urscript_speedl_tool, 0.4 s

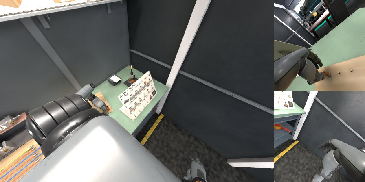R 305 712 -23, -1 100 1, 64 0 76, 96, tips 17 -13 122, 29 106 123, 6 107 125, -18 107 121. L -325 779 400, 10 99 4, -87 7 48, 20, tips 17 -29 124, 25 -65 125, 6 -65 125, -13 -40 66. Base. Head 40 52. Camera 1655, 0 78 62, 100 0 0

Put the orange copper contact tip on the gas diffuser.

speedl(in_tool([0.000, 0.000, 0.000, 0.00, 0.00, 0.00]), a=5) # right
rq_move(0) # right
set_thumb([0.000, 0.000, 0.000]) # right
set_index([0.000, 0.000, 0.000]) # right
set_middle([0.000, 0.000, 0.000]) # right
set_ring([0.000, 0.000, 0.000]) # right
speedl(in_tool([0.002, 0.002, 0.024, 0.00, 0.00, 0.00]), a=5) # left
rq_move(200) # left
set_thumb([0.000, 0.000, 0.000]) # left
set_index([0.000, 0.000, 0.000]) # left
set_middle([0.000, 0.000, 0.000]) # left
set_ring([0.000, 0.000, 0.000]) # left
set_base([0.000, 0.000, 0.000])
set_head([0.00, 0.00])
